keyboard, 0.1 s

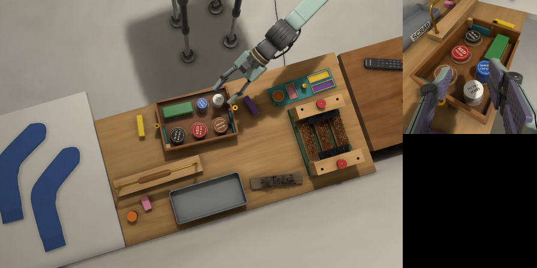R 80 981 245, -61 57 -54, -66 0 75, 51. Base. Camera 1923, 0 99 11, 100 0 0

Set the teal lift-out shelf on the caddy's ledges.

> d25 f1 w6 q4
